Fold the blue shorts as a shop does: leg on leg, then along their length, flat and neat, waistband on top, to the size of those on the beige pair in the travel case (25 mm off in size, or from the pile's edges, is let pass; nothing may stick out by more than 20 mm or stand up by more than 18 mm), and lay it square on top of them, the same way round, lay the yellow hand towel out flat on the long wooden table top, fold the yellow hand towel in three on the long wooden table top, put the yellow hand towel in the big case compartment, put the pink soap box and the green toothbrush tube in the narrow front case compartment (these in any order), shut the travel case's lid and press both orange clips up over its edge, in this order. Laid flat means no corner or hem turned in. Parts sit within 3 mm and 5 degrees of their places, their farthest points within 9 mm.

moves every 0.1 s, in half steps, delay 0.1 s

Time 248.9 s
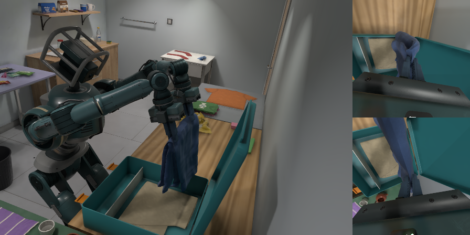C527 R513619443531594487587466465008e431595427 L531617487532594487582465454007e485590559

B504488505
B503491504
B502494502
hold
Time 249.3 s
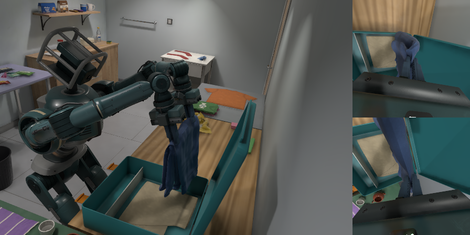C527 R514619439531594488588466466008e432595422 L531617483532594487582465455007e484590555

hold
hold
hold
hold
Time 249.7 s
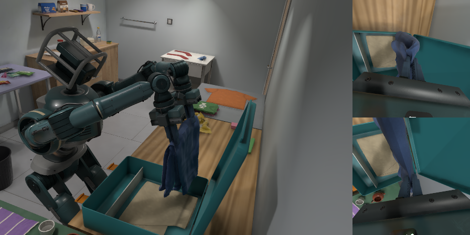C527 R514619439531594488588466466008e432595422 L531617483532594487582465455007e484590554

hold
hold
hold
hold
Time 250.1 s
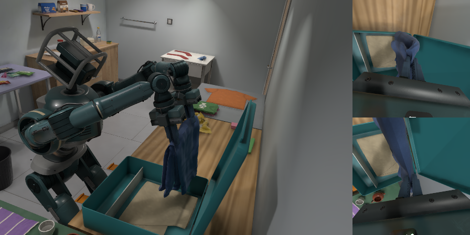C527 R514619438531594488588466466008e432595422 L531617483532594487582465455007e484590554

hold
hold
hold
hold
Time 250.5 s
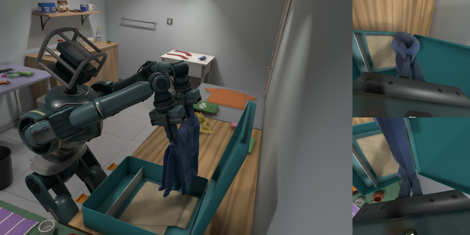C527 R514619438531594488588466466008e432595422 L531617483532594487582465455007e484590554

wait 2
L499500497
R502502489 L502502489
R503506476499500497500 L502506478
R505512461 L506512464499498497500
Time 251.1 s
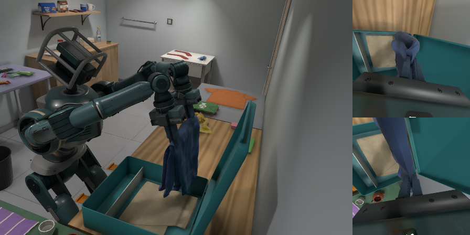C527 R514619438531594488588466466008e432596421 L531617482532594487582465455007e484590553

R508516453499498497500 L508518453
R511520455498498496500 L510522457499498497500
R512524461498498496500 L511524462500498496500
R515524472499498495500 L514524473499498495500
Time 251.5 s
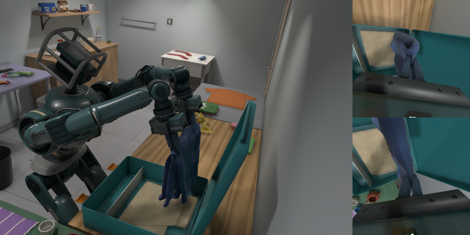C527 R516621430533594487587465467008e430598418 L532620475533593487582465456007e482594544

R515528479 L515528479498500496500
R517534484498500496500 L517534484498500496500
R517538484498500496500 L517540484
R516542486498500496500 L516544486499500497500
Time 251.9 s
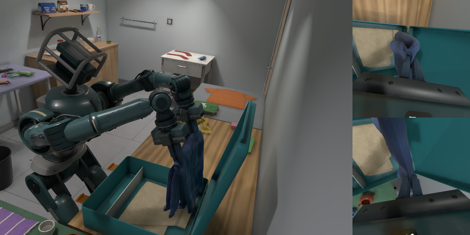C527 R519628424536592487587462468008e430602415 L536627469536592487582462457007e482597540

R516542486 L515544488498500496500
R513544489498500496500 L512542491498500496500
R510542495499500495500 L510540495498500496500
R505540496 L505540496499500497500
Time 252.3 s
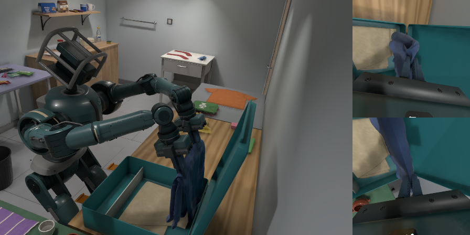C527 R523637421538591485586459468008e431606413 L539636466538591486581459457007e484602539

R502534497 L503536499
R500532500 L500532500
R500530500 L500532500
R500528500 L500528500
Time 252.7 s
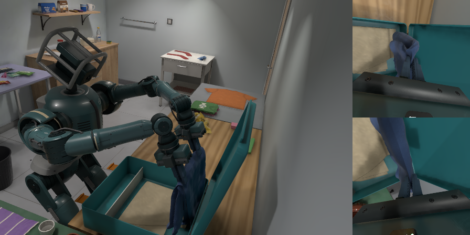C527 R523645421539591485585458468008e430610411 L540644465539591485580458457007e487604541

R499526502 L499526502
R496524502 L493522503
R491520504 L491520504
R485518505 L485518505
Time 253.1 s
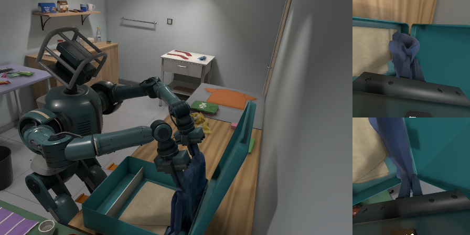C527 R523651421539591485585458468008e430612409 L540650466539591485580458457007e488606542

R480516506 L480518506
R477516507 L476516509
R476514509 L475512510
R479510508 L478508510
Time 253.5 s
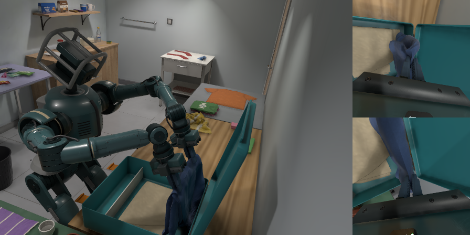C527 R519655422540591485585458468008e427614407 L536654467540591485580458457007e490605546

R481506507 L481506507
hold
hold
R500498500
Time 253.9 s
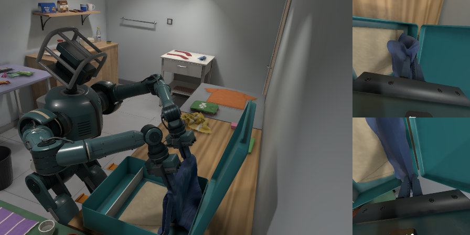C527 R516657424539591485585458468008e424614405 L532656468540591486580458457007e490604548

hold
hold
hold
L499500502
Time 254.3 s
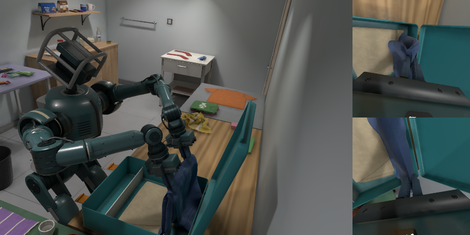C527 R516657424539591485585458468008e424614405 L532656468540591486580458457007e490604548

R499498497
hold
hold
hold
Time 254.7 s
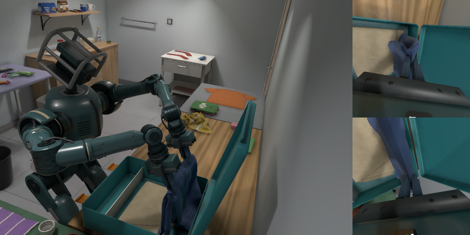C527 R515656424539591485585458468008e424614405 L532656468540591486580458457007e490604549

hold
hold
hold
hold
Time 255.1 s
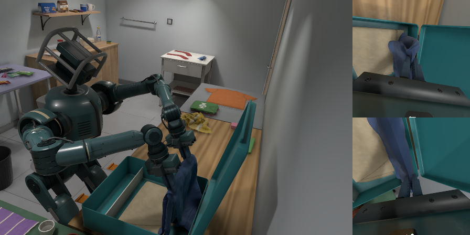C527 R515656424539591485585458468008e424614405 L532656468540591486580458457007e490604549

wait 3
R495498504e496492500 L493498503
R489500507 L489500507
R480500509 L482500510
R477500511 L477500511
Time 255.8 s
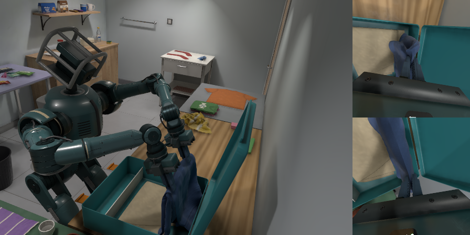C527 R514656425540591485585458468008e424613404 L531656469540591486580458457007e490603550

R477500511 L477500511
R478500510 L479500511
R481502507 L480502509
R484502507 L483502508
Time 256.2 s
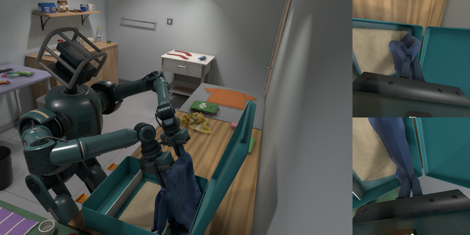C527 R509657427539591485585458468008e421613403 L526656471540591485580458457007e490602553

R486504508 L486506508
R487508506 L489510507
R491516504 L491516504
R493522500 L492520502
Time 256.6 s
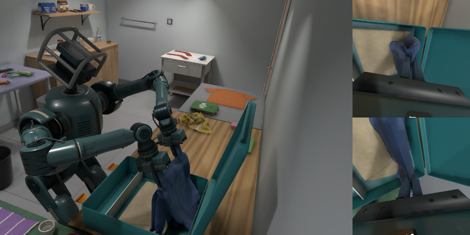C527 R506658428540591485585458468008e419613401 L523657473540591485580458457007e491601555

R497522501 L497522501
R503518499 L503520499
R511516497 L511518497
R516516493 L515514495
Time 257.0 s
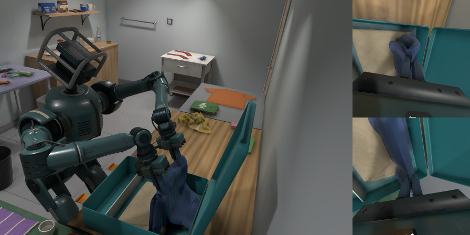C527 R506662428539591486585458468008e419615401 L523662473540591486580458457007e491602555

R516514493 L516512493
R512508496 L512508496
R507502497 L508504498
R503500499
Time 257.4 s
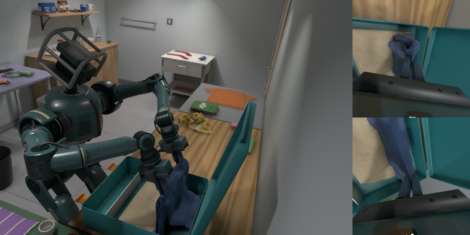C527 R509665427539591486585458468008e421617401 L526664472540591486580458457007e492604553

hold
hold
hold
hold
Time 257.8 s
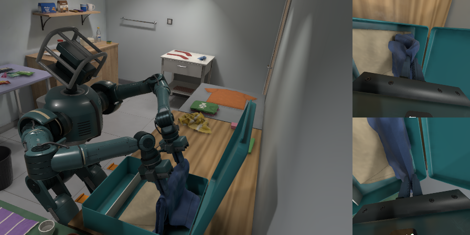C527 R510665427539591486585458468008e421617402 L526664472540591486580458457007e492605553

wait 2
R495502501 L495502504
R491504504 L490504505
R484506507 L483506508
R480508509 L479508511
R477510511 L478510513e498490511
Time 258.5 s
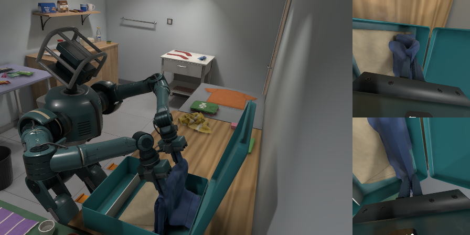C527 R508666428539591486585458468008e420617401 L524665473540591486580458457007e492604554

R477510511 L479510511e496490510
R478510510e487496494 L478510510e498492508
R478510510 L477510511
R478510510 L475510510
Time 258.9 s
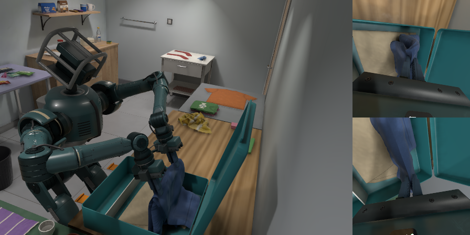C527 R504668430540591485585458468008e417617400 L520667474540591485580458457007e492603556

R476512509 L475510510
R477512507 L476512509
R477512507 L479512508
R480514506 L481514507
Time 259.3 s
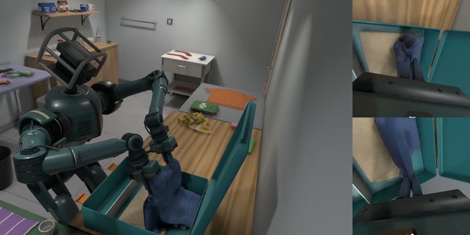C527 R499670432540591486585458468008e414618398 L515669477540590486580458457007e492602558

R484516504 L482516506
R488520504 L485520505
R490522505498500499500 L488522504
R492520502 L492520505
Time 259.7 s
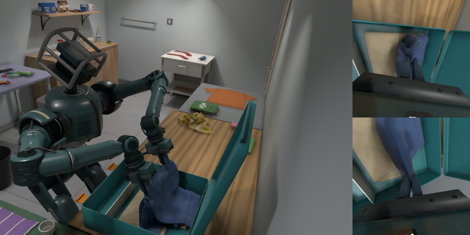C527 R495674433539591486585458468008e413619397 L511673478540590486580458457007e492602558

R495514501 L495516501
R497508501 L497508501
hold
hold
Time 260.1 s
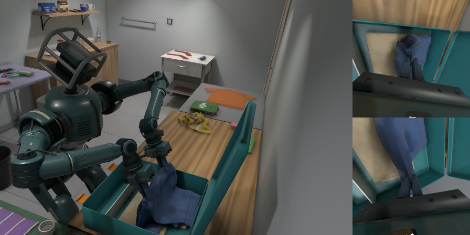C527 R493677434540591485585458468008e412620397 L510676478540590486580458457007e492603557

hold
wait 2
R496504500 L497504501499502502500
R492510502502500501500 L493512503501502503500
R486520503501500503500 L487520506503504502500
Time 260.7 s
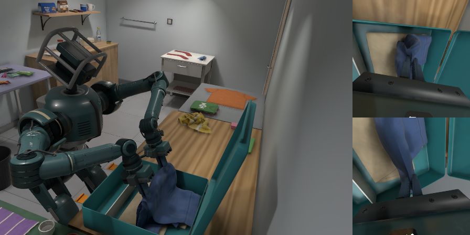C527 R493678434540591485585458468008e412620397 L510677479539591485580458457007e493603558

R484524504501500503500 L482524506503504502500
R482528506501500503500 L480526506503504502500
R482528506501500503500 L482528506503504502500
R482526506501500503500 L482528506503506502500
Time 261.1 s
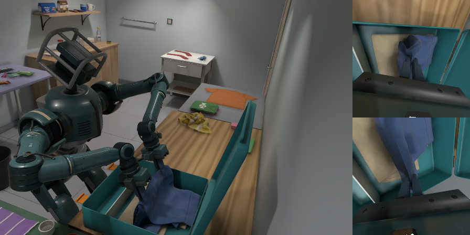C527 R490682435538591486586459468008e411622396 L507681480538592486579460454007e493605557

R484526504501500503500 L481528507503506502500
R482528506501500505500 L481526507503504502500
R482528506 L484528507502504504500e501506494
R482526506501500505500 L484528507501502505500
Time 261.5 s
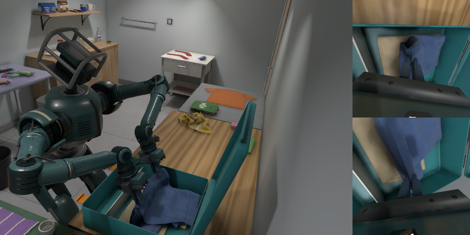C527 R486689436535593487587462467008e411625395 L503688481536593487578463450007e494607556

R482528506501500505500 L481526507503500507500
R482528506503500507500e500504500 L481526507503500507500e508526498
R482528506503500507500 L482528506503500507500e518548509
R482526506501500505500 L484528507501500505500e522564511
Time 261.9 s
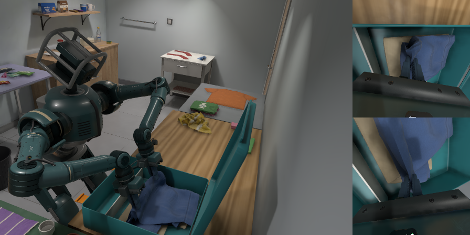C527 R482694438531594488588466467008e411626395 L499693482531594488579467448007e495610556

R484528507501500505500 L484526507501500505500e517556510
R488524504501500505500 L487522506502500504500e510540506
R489516503 L491516504e507528504
R495508501 L495508501501500503500
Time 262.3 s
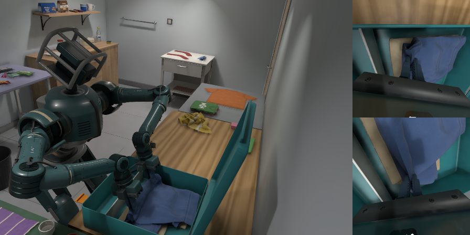C527 R479699439528595489589470466008e411628395 L496699484528595490580471448007e498621558

hold
hold
hold
R496502502502498504500 L496502502501500503500
R490504505504498509500 L491504506503502507500
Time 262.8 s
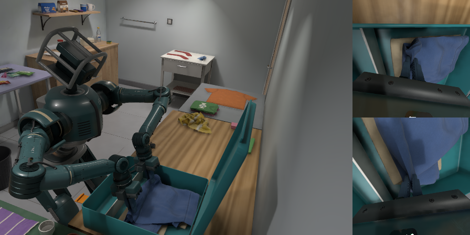C527 R479700439528595489589470466008e411628395 L495699484527596490580472448007e499623558

R485506509504500512500 L485508509505504510500
R482508510505500515500 L481508512508506514500
R479510511506500518500 L478510513508506517500
R478512513506500518500 L479510511506504518500
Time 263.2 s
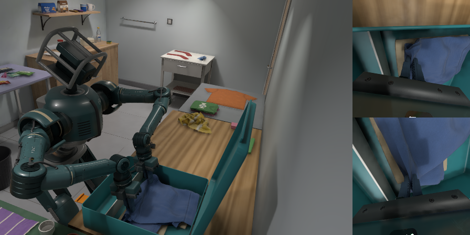C527 R477701440522597492591477466008e412628395 L493700485522597492581477446007e499624559

R479514511507500516500 L479512511507502516500
R479514508505500515500 L480514509505502515500
R480514506505500515500 L481514507506502513500
R481516507505500515500 L481514507506500513500
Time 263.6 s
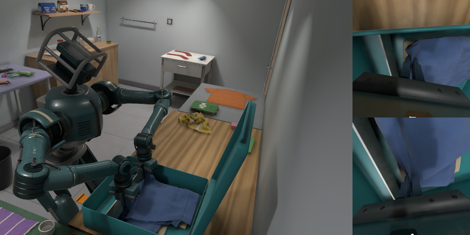C527 R472703443510599496593489465008e413629396 L489702487510599496581490442007e500627559

R485514505504500512500 L484512507505500510500
R487510502502500508500 L488510504504500509500
R492506502 L493506503
hold
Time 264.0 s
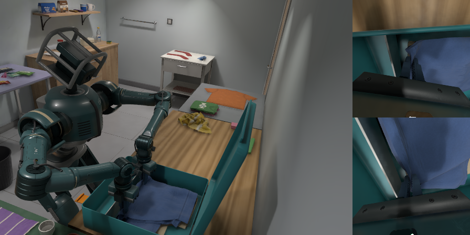C527 R469706444501600499594499465008e414630396 L485705489501600500581499442007e500629559

R500502500502500501500
hold
hold
hold
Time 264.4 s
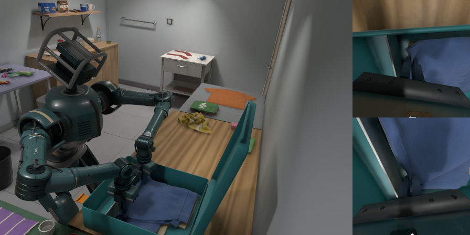C527 R468706444500600500594500465008e414631396 L485706489500600500581500442007e500630559

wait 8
R505494496498500499500 L505494499498498499500
R513484494498500496500 L513484494498496496500
R524472491497500493500 L524470491497496493500
R531462488496500491500 L532460487498494492500
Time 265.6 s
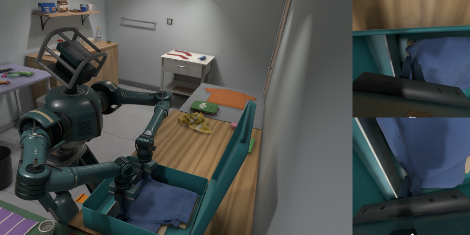C527 R470704443502600499594498465007e414630396 L487704488502600499582497443007e500629559

R537452485496500491500 L537452485497494489500
R538446483496500491500e501474503 L539448486497496489500
R543438484496500491500e504472505 L543440484496498491500
R545432483497500489500e505470508 L546434481496498491500
